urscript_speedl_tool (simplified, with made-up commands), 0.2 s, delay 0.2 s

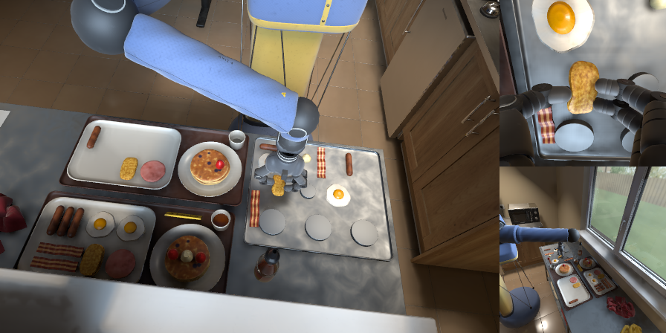R 158 902 468, 2 100 0, 99 -2 -10, 30, tips 0 -27 157, 15 25 159, -15 26 159. Base. Camera 938, 6 86 51, 100 -7 0

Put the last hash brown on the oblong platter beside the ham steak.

speedl(in_tool([-0.004, -0.001, -0.002, 0.00, 0.00, 0.00]), a=5)
rq_move(209)
set_thumb([0.000, 0.000, 0.000])
set_index([0.000, 0.000, 0.000])
set_middle([0.000, 0.000, 0.000])
set_base([0.000, 0.000, 0.00])
